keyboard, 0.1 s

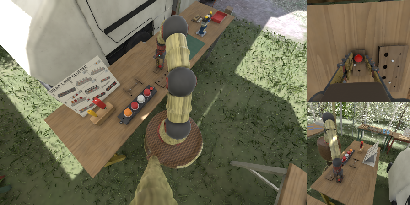R 65 863 764, 0 100 -1, 77 -1 -64, 42. Base. Camera 897, 0 92 39, 100 0 0

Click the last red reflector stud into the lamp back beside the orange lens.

> x40
